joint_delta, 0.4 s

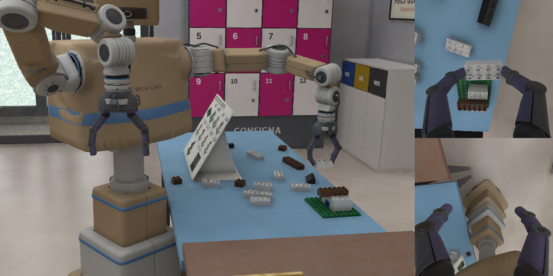R joints 139 35 -115 128 -70 32 -47, 310 -241 295, 0 0 -100, -69 -73 0, 110, tips 0 -63 146, 0 63 146. L joints 98 69 -110 69 -77 7 -28, 352 585 113, 0 0 -100, 47 88 0, 56, tips 0 36 145, 0 -37 146. Torso joints 482. Base. Camera 1309 -917 629, -70 68 -24, 69 72 1

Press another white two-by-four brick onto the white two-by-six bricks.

R501500501502500500502499t500500500i500500500 L500503500502500499500485t500464487i500551477 B544469458
